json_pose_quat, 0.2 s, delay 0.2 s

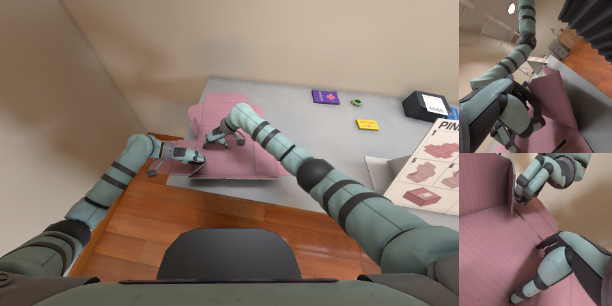R 505 56 11, 1 1 -100, 1 100 1, 60, tips 13 -11 103, 13 86 104, 5 37 63. L 411 101 42, 5 -49 -87, 6 87 -49, 0, tips 14 -33 90, 17 -42 91, 5 -37 57. Base. Head 0 52. Camera 124 0 583, 52 0 -85, -1 -100 0
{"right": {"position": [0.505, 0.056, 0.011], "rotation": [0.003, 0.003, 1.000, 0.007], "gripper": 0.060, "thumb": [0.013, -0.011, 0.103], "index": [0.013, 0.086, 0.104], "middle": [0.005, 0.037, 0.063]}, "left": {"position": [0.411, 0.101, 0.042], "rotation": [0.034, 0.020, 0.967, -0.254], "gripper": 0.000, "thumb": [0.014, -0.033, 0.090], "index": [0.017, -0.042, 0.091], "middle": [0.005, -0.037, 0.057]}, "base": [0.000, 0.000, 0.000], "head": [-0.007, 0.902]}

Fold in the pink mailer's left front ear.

{"right": {"position": [0.505, 0.054, 0.000], "rotation": [0.001, 0.003, 1.000, 0.006], "gripper": 0.045, "thumb": [0.015, 0.003, 0.107], "index": [0.014, 0.074, 0.107], "middle": [0.005, 0.037, 0.062]}, "left": {"position": [0.385, 0.082, 0.031], "rotation": [0.019, 0.017, 0.970, -0.240], "thumb": [0.015, -0.035, 0.089], "index": [0.017, -0.041, 0.090], "middle": [0.005, -0.037, 0.058]}}
